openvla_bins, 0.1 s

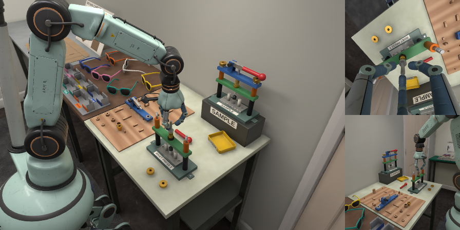R -6 30 984, 0 79 61, 36 -57 74, 30, tips 0 -23 145, 20 11 145, -20 11 145. Base. Camera 813, 0 -79 -61

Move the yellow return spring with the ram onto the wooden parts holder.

128 131 131 128 128 128 46 128 127 129 128 128 129 128 128 129 128 128 128
